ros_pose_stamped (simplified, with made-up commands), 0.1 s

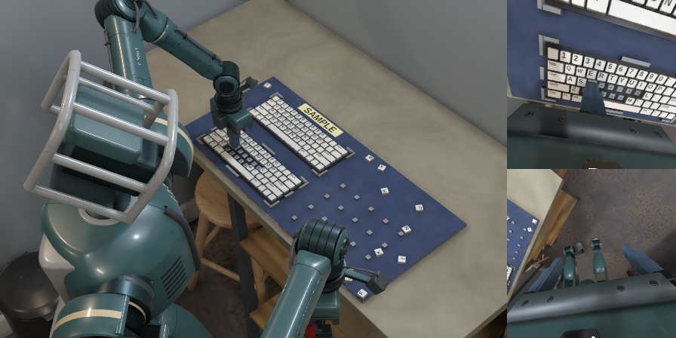R 390 -146 289, 0 0 -100, 0 -100 0, 110. L 177 533 37, 0 0 -100, 65 -76 0, 0. Base. Camera 385 -846 1395, -8 68 -72, 100 4 -7
right_pose: {position: {x: 0.3902, y: -0.1460, z: 0.2886}, orientation: {x: -1.000, y: 0.000, z: 0.000, w: 0.000}}
right_gripper: {position: 0.1100}
left_pose: {position: {x: 0.1769, y: 0.5332, z: 0.0370}, orientation: {x: -0.938, y: -0.345, z: 0.000, w: 0.002}}
left_gripper: {position: 0.0000}
base: {forward: 0.0000, left: 0.0000, turn_left: 0.000}

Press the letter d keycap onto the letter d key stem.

left_pose: {position: {x: 0.1781, y: 0.5342, z: 0.0324}, orientation: {x: -0.938, y: -0.345, z: 0.000, w: 0.001}}
left_gripper: {position: 0.0002}
base: {forward: -0.0001, left: 0.0000, turn_left: 0.000}
